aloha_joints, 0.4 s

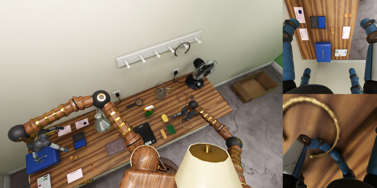R joints 21 60 -86 85 59 -91 36, 680 13 900, 0 0 -100, 89 46 0, 5, tips 0 -12 162, 146 0 157, 0 13 162, -146 0 157. L joints 54 112 82 91 -112 -97 -58, -33 850 1377, 0 0 -100, 0 -100 0, 195, tips 0 110 179, 110 0 179, 0 -110 179, -110 0 179. Torso joints 445. Camera 23 233 2357, 44 18 -88, 36 -93 -1
[0.943, 1.950, 1.425, 1.594, -1.955, -1.697, -1.018, 1.00, 0.000, 0.110, 0.179, 0.110, 0.000, 0.179, 0.000, -0.110, 0.179, -0.110, 0.000, 0.179, 0.366, 1.039, -1.502, 1.486, 1.031, -1.584, 0.620, 0.03, 0.000, -0.012, 0.162, 0.146, 0.000, 0.157, 0.000, 0.013, 0.162, -0.146, 0.000, 0.157, 0.445]

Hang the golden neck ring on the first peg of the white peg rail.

[0.942, 1.951, 1.425, 1.594, -1.956, -1.698, -1.018, 1.00, 0.000, 0.110, 0.179, 0.110, 0.000, 0.179, 0.000, -0.110, 0.179, -0.110, 0.000, 0.179, 0.366, 1.036, -1.503, 1.484, 1.031, -1.582, 0.620, 0.00, 0.000, -0.005, 0.157, 0.139, 0.000, 0.163, 0.000, 0.004, 0.155, -0.139, 0.000, 0.163, 0.445]
